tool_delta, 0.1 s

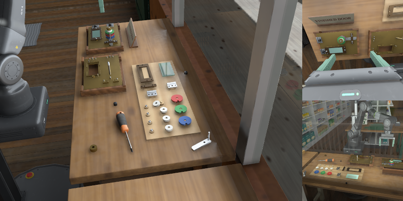R -267 581 1522, 0 100 0, 16 0 -99, 110. Base. Camera 815, -3 61 79, 100 4 0

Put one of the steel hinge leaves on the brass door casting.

R500503499500500500500 B500476500
